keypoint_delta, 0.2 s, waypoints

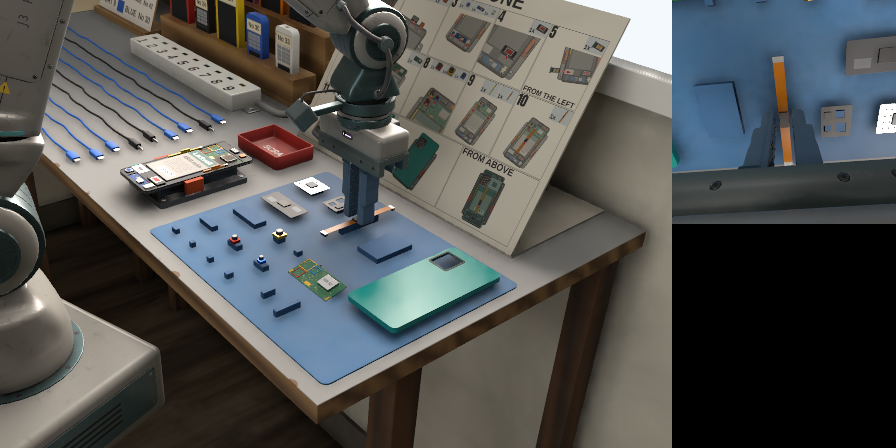R 44 484 864, 0 100 0, -63 0 78, 15. Camera 509, 2 50 86, 100 -3 0

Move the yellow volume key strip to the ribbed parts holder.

R495487503505500495496500506
